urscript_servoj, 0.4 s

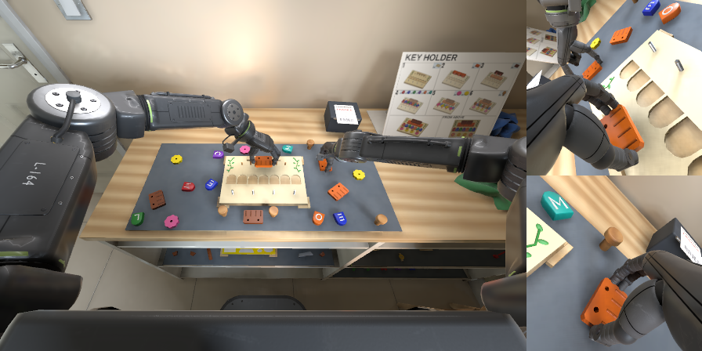R joints 86 47 -115 98 42 -46 78, 576 -219 22, 0 0 -100, 100 0 0, 53, tips 13 7 104, 19 72 105, 5 72 105, -8 35 48, -18 34 44. L joints 92 19 -118 74 136 -40 -62, 547 -1 63, 1 0 -100, 1 100 0, 53, tips 12 -7 104, 19 -72 105, 5 -72 105, -9 -35 47, -18 -36 43. Torso joints 723. Base. Head 0 54. Camera 128 -1 563, 59 0 -81, 0 -100 0
servoj([1.5088, 0.8278, -2.0104, 1.7059, 0.7264, -0.8043, 1.3570]) # right
rq_move(89) # right
set_thumb([0.013, 0.007, 0.104]) # right
set_index([0.019, 0.072, 0.105]) # right
set_middle([0.005, 0.072, 0.105]) # right
set_ring([-0.008, 0.035, 0.048]) # right
set_little([-0.018, 0.034, 0.044]) # right
servoj([1.6118, 0.3352, -2.0607, 1.2872, 2.3785, -0.6903, -1.0812]) # left
rq_move(89) # left
set_thumb([0.012, -0.007, 0.104]) # left
set_index([0.019, -0.072, 0.105]) # left
set_middle([0.005, -0.072, 0.105]) # left
set_ring([-0.009, -0.035, 0.047]) # left
set_little([-0.018, -0.036, 0.043]) # left
set_torso([0.723])
set_base([0.000, 0.000, 0.0000])
set_head([0.0013, 0.9413])

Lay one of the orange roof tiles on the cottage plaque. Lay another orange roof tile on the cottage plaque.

servoj([1.5090, 0.8274, -2.0105, 1.7050, 0.7276, -0.8039, 1.3560]) # right
rq_move(136) # right
set_thumb([0.014, 0.031, 0.101]) # right
set_index([0.019, 0.061, 0.105]) # right
set_middle([0.005, 0.060, 0.102]) # right
servoj([1.5887, 0.3183, -2.0580, 1.2532, 2.3761, -0.7024, -1.0880]) # left
rq_move(134) # left
set_thumb([0.014, -0.030, 0.102]) # left
set_index([0.019, -0.061, 0.105]) # left
set_middle([0.005, -0.060, 0.103]) # left
set_ring([-0.009, -0.036, 0.047]) # left
set_little([-0.018, -0.036, 0.042]) # left
set_base([0.000, 0.000, 0.0004])
